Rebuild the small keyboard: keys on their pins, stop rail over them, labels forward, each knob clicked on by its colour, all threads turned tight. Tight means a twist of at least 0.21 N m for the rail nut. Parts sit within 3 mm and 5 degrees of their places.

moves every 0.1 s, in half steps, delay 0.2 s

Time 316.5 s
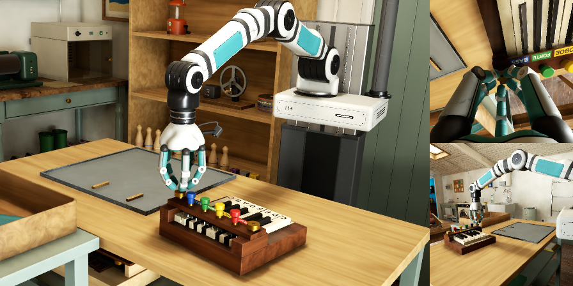C515 R485605545500600500482500402015t500486647i514495647m509513647r491513647l486496647e541509624

R499500502500436500500t500501500i498501500m499499500r501499500l501500500
R499500502500438500500t500501499i498501499m499498499r501498499l502501499
R501502503500438500500t500505497i492502496m496494496r505494496l508503496
R501502503498440499500t500499500i499500500m501500500r500501500l500501500
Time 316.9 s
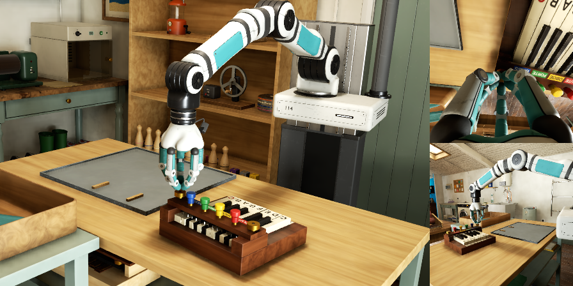C515 R485605545500600501529501404010t500487646i512496647m508511646r492511646l488496646e541509623

R501500503498460499500t500502499i496501498m498498498r502497498l503501498
Rm499498499
hold
hold
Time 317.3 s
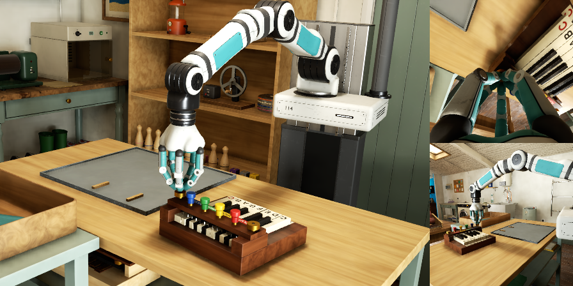C515 R485606545500600500556500417008t500488646i510497646m507510645r493510645l489497645e541509624

R501514503
R500526504500508500500
R500520504500544500500
R500518504502582501500t500505497i493502496m496494496r504494496l507502496
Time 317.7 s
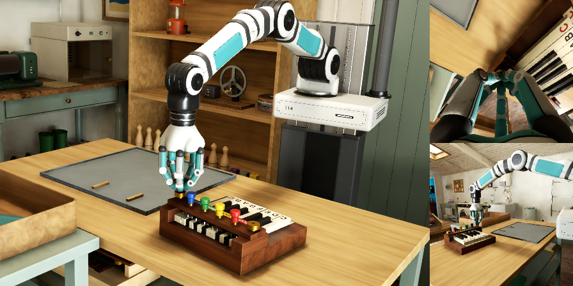C515 R485607545500600500555500417007t500488646i510497645m507509645r493509645l490497645e540510623

R501518503503600499500t500509495i488504493m493490493r507490493l512504493
R501516503501606498500i487504493m492489493r507489493l513504493
R500516504500606500500t500510494i487505492m492489492r507489492l512504492
R500516504500606500500m492490493r507490493l511504493
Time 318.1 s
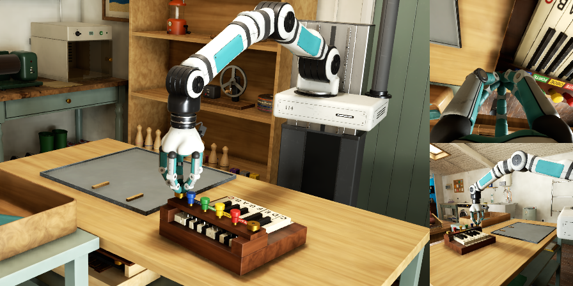C515 R485608545500600500489500401005t500488645i508497644m506508644r495508644l492497644e540511623

R500516504500606500500t500509495i489504493m493491493
R500514504500606500500
R500514504501606498500
R500514504501606498500m493491494r506491494l510504494
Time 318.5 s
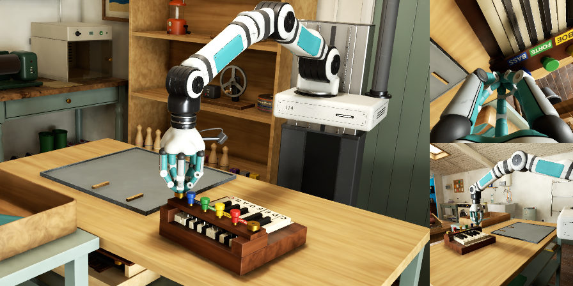C515 R485608545500600500428500431004t500489645i508497644m506508644r495508644l492497644e541510623

R500514504502606501500
R500514504502606501500i490504494
R499514506500606500500
R499514506500606500500m494492494l509504494
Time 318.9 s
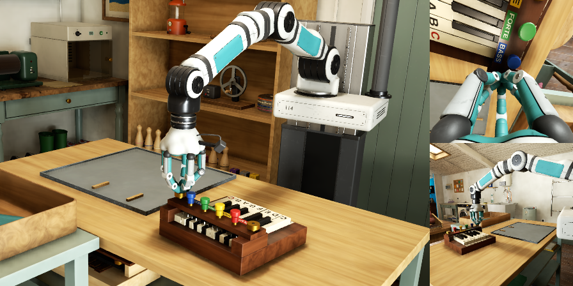C515 R485608545500600500401500512004t500488645i508497644m506508644r495508644l492497644e541510623

R499514506501606498500r506492494
R499514506501606498500
R499514506501606498500
R501514507502604501500
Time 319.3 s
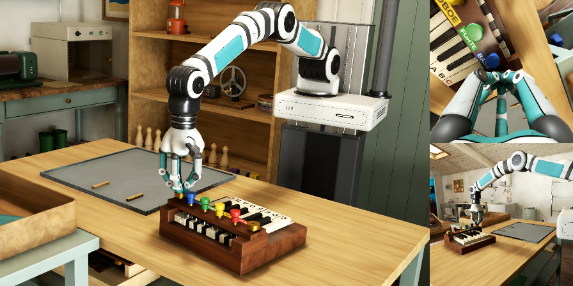C515 R485608545500600500439500579004t500488645i508497644m506508644r495508644l492497644e540511623

R501514507502604501500
R501514507501606498500
R500514509501600498500
R501514507503562499500
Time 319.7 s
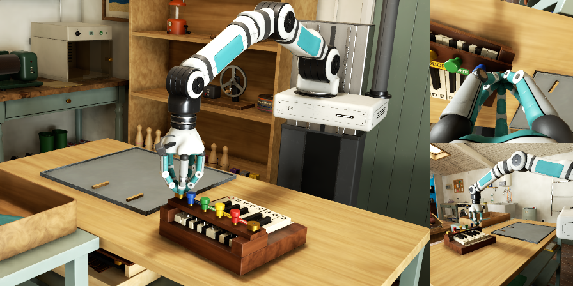C515 R485608545500600499513501599005t500488645i508497644m506508644r495508644l492497644e540510623

R503514508503522499500
hold
hold
R501500507
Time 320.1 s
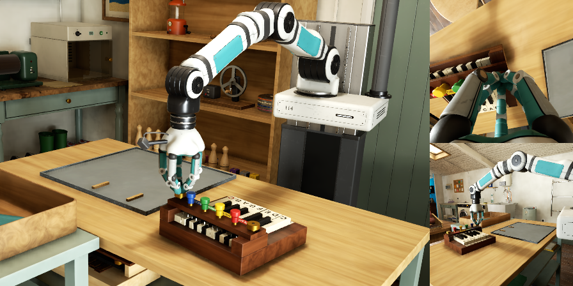C515 R485608545500600500539500592005t500488645i508497644m506508644r495508644l492497644e541510623

R501486507501494498500
R500484504500458500500t500509495
R500488504500418500500t500508496i490504494
R503496504500398500500i491504494m494492495r505492495l509503495
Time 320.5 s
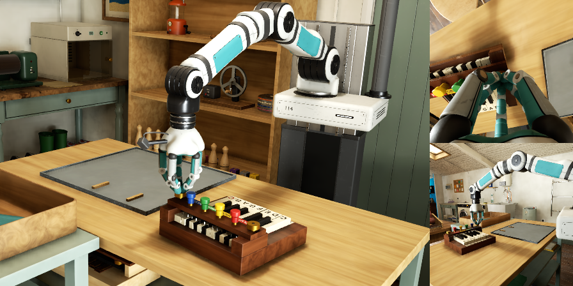C515 R485607545500600500533500594004t500489645i508497645m506508644r495508644l492497644e541509624

R501500503500416500500t500507496m494493495l508503495
R499498502500458500500i492503495m495493495r505493495
R499498502t500499501i503499502m501502502r498502502l497499502
hold
